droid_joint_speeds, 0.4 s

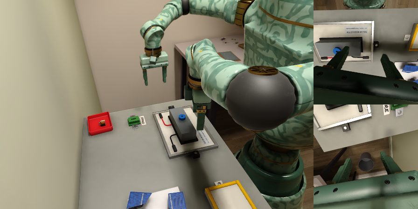R joints 103 58 -103 114 -121 95 -67, 453 -276 114, 0 1 -100, 100 6 0, 71. L joints 105 20 -101 120 119 -95 118, 363 34 133, 0 -1 -100, 18 98 -1, 80. Torso joints 290. Base. Camera 562 556 576, -11 -81 -57, -98 17 -6

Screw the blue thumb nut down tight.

[0.00, 0.00, 0.00, 0.00, 0.00, 0.00, 0.00, 0.36, 0.03, 0.11, 0.00, 0.11, 0.01, 0.00, 0.00, 0.27, 0.000, 0.000, 0.000, 0.000]
